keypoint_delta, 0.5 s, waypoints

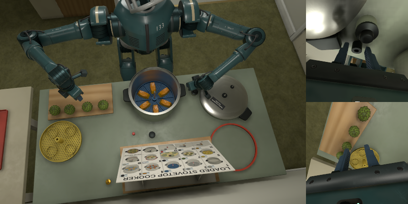R -352 941 368, -1 100 0, 78 0 -63, 38. L 241 1160 532, -16 91 39, -93 0 -37, 42. Base. Camera 1962, 1 94 34, 100 -1 0

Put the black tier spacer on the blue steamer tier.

R500501500 L500502500524500510477500490 B500500500
